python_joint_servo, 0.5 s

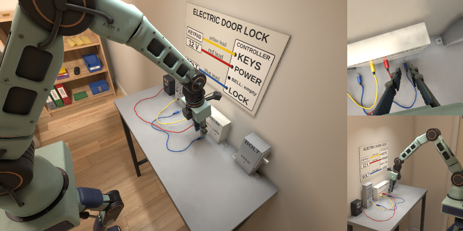R joints 0 32 3 104 -2 29 0, 589 32 64, 25 3 -97, 8 -100 -1, 28. Torso joints 353. Base. Camera 260 -351 615, 34 64 -69, 89 -46 0
arm.servo_j([-0.004, 0.566, 0.060, 1.814, -0.038, 0.504, 0.007])
arm.gripper.move(0.028)
torso.move(0.353)
base.move(0.000, 0.000, 0.000)

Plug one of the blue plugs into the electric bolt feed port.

arm.servo_j([-0.005, 0.590, 0.058, 1.803, -0.039, 0.488, 0.009])
